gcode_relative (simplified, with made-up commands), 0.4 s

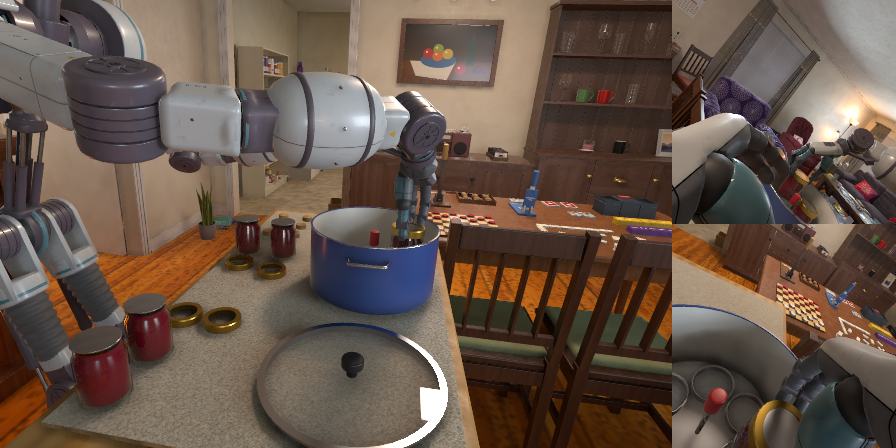R 880 -21 175, -1 0 -100, 32 95 0, 63, tips 21 15 153, 34 99 155, 9 98 155. L 600 332 263, -2 -97 -25, -98 6 -16, 85, tips 22 -5 153, 34 -111 155, 9 -110 154. Base. Camera 838 -847 442, -13 94 -32, 99 15 4

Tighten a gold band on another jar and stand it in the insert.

T1 G91 G1 X2.5 Y-2.2 Z-43.1 A0.4 B0.0 C0.1 S47.4
T2 G91 G1 X0.0 Y0.0 Z0.0 A0.0 B0.0 C0.0 S84.7
